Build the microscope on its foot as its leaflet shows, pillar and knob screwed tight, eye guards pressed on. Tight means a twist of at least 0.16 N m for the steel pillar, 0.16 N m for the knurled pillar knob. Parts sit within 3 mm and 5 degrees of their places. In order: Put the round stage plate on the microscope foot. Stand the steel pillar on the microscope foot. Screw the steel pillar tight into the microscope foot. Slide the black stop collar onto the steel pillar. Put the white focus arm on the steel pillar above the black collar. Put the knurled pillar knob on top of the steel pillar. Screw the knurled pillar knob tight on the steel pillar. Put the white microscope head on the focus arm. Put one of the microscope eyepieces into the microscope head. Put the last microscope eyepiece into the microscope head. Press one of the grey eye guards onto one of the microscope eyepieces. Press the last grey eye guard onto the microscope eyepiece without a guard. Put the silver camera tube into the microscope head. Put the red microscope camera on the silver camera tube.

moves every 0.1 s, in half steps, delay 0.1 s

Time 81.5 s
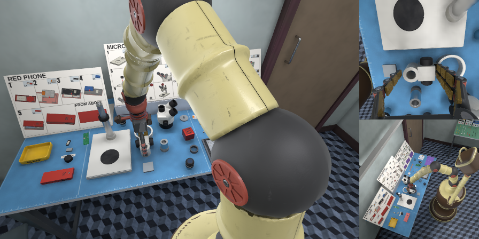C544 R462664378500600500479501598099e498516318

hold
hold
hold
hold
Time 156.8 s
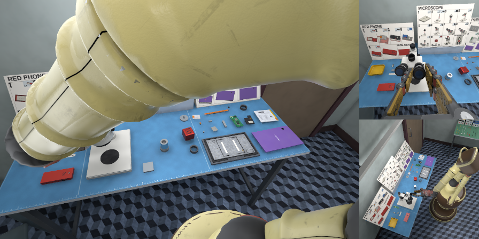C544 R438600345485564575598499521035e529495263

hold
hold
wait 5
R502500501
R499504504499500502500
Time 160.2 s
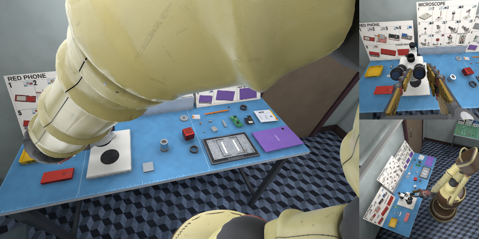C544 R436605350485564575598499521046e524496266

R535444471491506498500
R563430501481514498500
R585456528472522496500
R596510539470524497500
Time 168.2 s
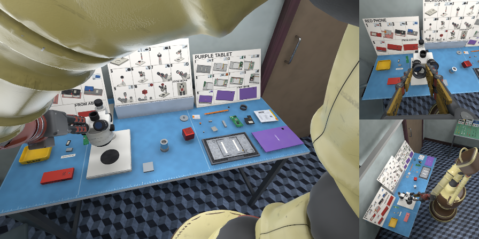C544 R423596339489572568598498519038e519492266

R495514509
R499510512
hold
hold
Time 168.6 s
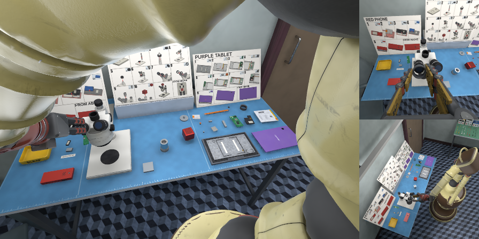C544 R422599341488572568598498520038e516493267

R502496497
hold
hold
hold
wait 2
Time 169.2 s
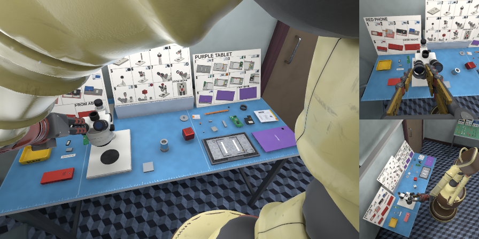C544 R422599341487572568598498520038e516493267

R502502501502500501500
R502506504
R501508506502500501500
R499506507
R501506508
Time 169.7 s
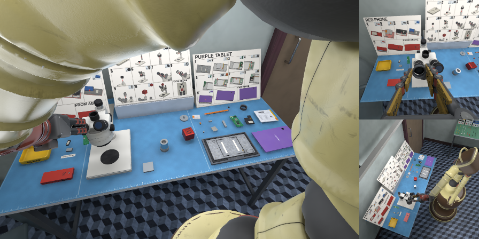C544 R422600342487571569598498520038e515493267

R502506507
R502504504
R502500501
R503498500
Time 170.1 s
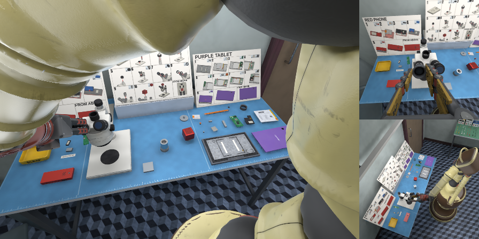C544 R421602343487571569598499520038e513494268

R502496497500500500500
R503492492
R505490491
hold
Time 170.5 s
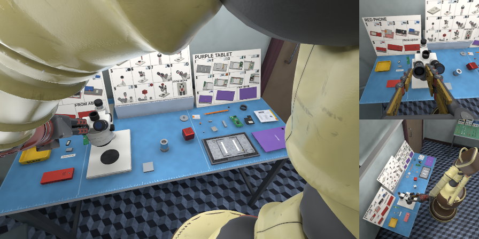C544 R421602343487571569598498520038e514494268

hold
R502496497
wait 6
R502496497
hold
hold
R503500500
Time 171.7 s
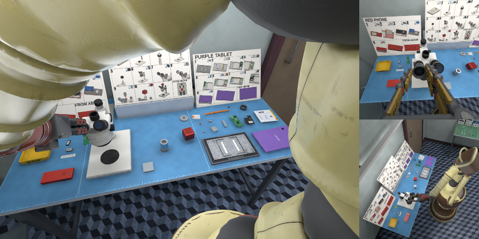C544 R422601342487571569598498520038e514493268

R500502503
R500502503
hold
hold
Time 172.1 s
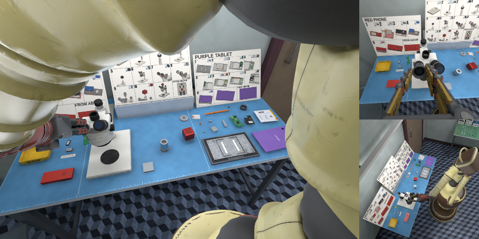C544 R421602343487571569598498520038e513494268

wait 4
R502498497500498500514
R502498497500498500511
hold
hold
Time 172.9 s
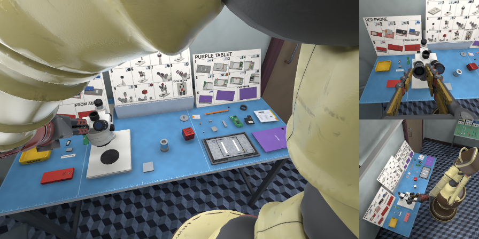C544 R421602343487571569598498520038e514494268

hold
hold
hold
hold
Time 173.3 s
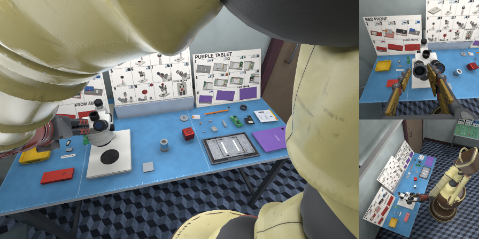C544 R421602343487571569598498520050e514494268

R504492495
R504484488
R511472483498502499504
R525458481497506500500
R547446501494510501500
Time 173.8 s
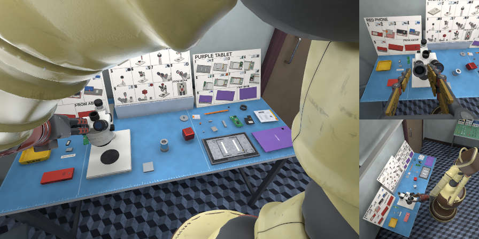C544 R422598341488572569598498520050e518492266

R572436531490516500500
R591440556487522497500
R602452567487524497500
R607478568487526497500
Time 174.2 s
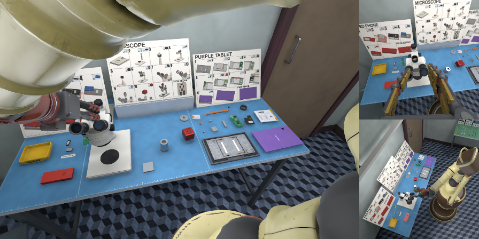C544 R435588346494575565599499510054e527490264

R608504566487526500500
R605526567487526500500
R605538567488524499500
R605546567490524500500
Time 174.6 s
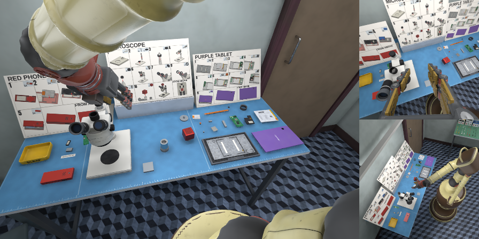C544 R456588360504582557600500493054e531489263

R605548564489524501500
R605546564489524501500
R604546565490524503500
R605548567490524503500
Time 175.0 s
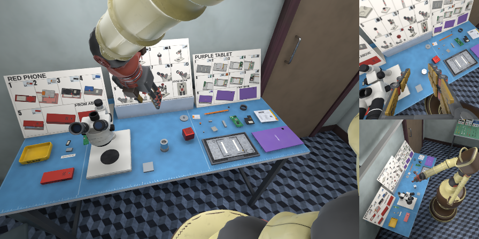C544 R480599376513587547597500475054e527489270

R606548565490524503500
R605546564490524503500
R604546565490522503500
R604548565489522504500
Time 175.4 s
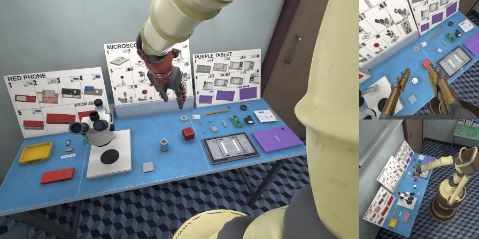C544 R498608387516591538592500461054e524491279

R604548565491524505500
R604548565491524505500
R604548565491524505500
R605546567491524505500
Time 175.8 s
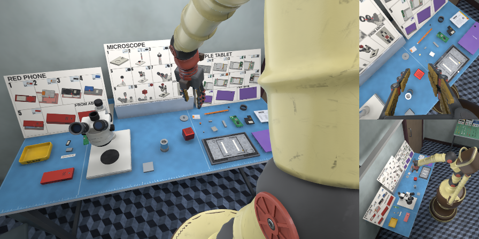C544 R522620403517595526584500445053e526496300

R605548567492522507500
R604548565492522507500
R602548564492524507500
R602548567492524507500
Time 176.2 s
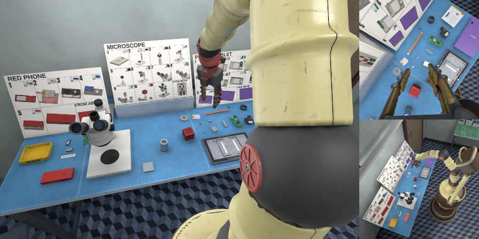C544 R540629415516597518575500434054e531502315

R604548565494522508500
R604548565494522508500
R602548564494524508500
R601548566495524509500
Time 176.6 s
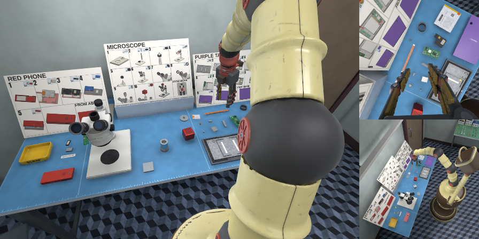C544 R563640430511599508561499421054e544518337

R599548565495522509500
R598544563497522508500
R590544560497520508500
R579538551497518508500
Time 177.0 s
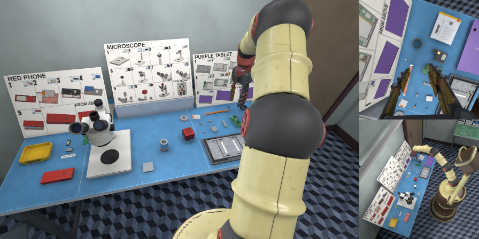C544 R582649442506600502549499413053e554532349

R566530542498516506500
R547520531499512504500
R531512519500508503500
R515506509
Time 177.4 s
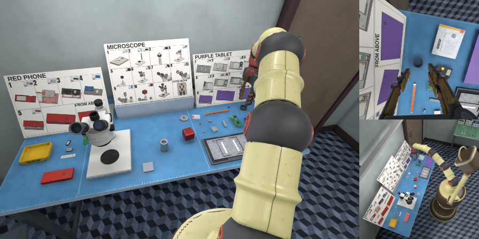C544 R596657452500600499539499408053e564550358

R506500502
hold
hold
hold
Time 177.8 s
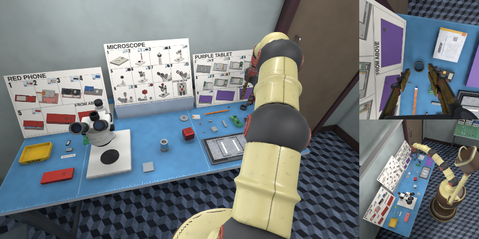C544 R598658453500600499538499407054e565554359

hold
hold
R494496498
hold
hold
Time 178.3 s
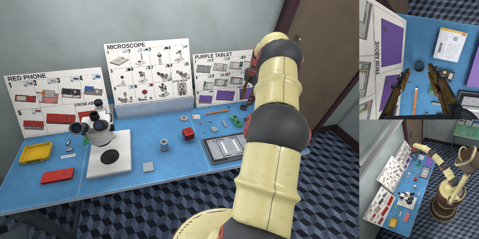C544 R598658453500600499538499407054e565554359

hold
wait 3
R500506497
R501520498
R501532498
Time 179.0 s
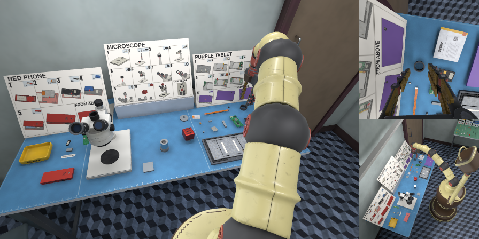C544 R598659453500600499538499407053e565555360

R500534497501502498500
R498528496
R498516496
R498512496
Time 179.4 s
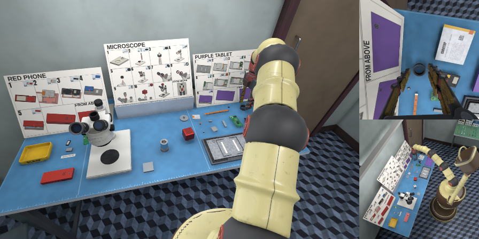C544 R598666454500600499537499407054e566557360

R500510497
R500506497
hold
R497496498
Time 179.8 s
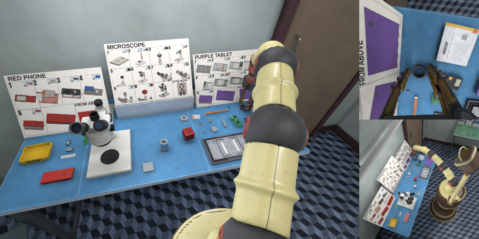C544 R599669454500600499537499407054e566559361

R497496498500500500477
hold
hold
hold
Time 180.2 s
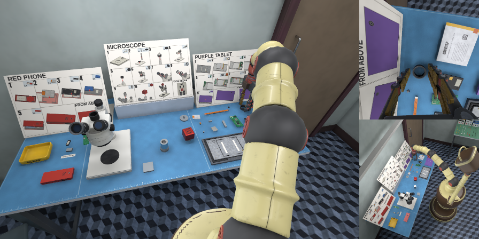C544 R598669454500600499537499407052e566559361

hold
hold
R498496496
hold
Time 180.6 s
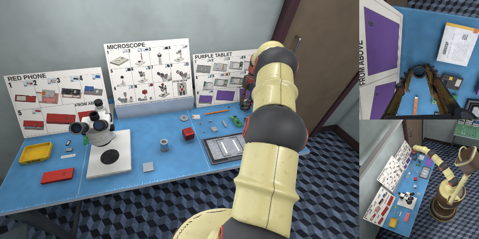C544 R598669454500600499537499407039e566559361

hold
hold
R498484496500500500490
R494472495500498500500
R478458483502494497500
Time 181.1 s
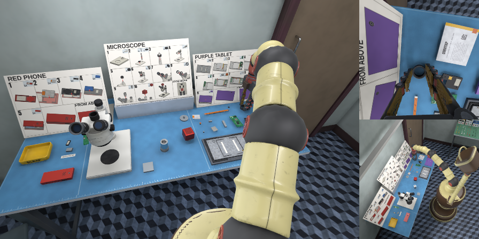C544 R598667453500600499537499407038e566558360

R457452467504490495500
R432446450505484491500
R417448438506480489500
R409450434506478489500
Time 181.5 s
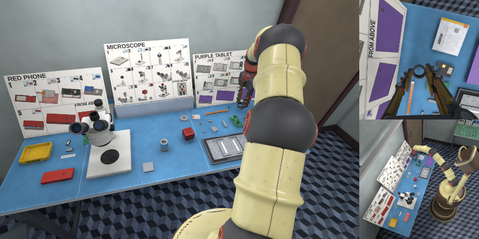C544 R588658446505600503545501411038e560544355

R410452433505476491500
R411452436503476490500
R412452434505478491500
R409450434506478489500
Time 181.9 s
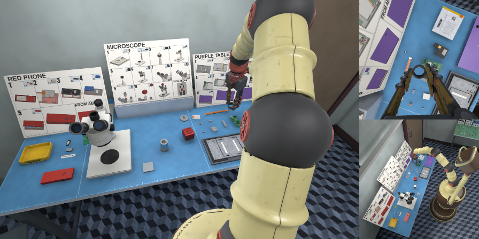C544 R567648432512599510561500421038e544520337

R410450433506478492500
R409450434506478492500
R412450434506478492500
R411450436509478492500
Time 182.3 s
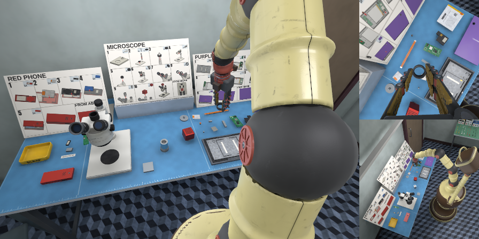C544 R551639420517597517572500430038e536510325

R412452434508478493500
R412452434508476493500
R412452434508476493500
R412450437509478495500
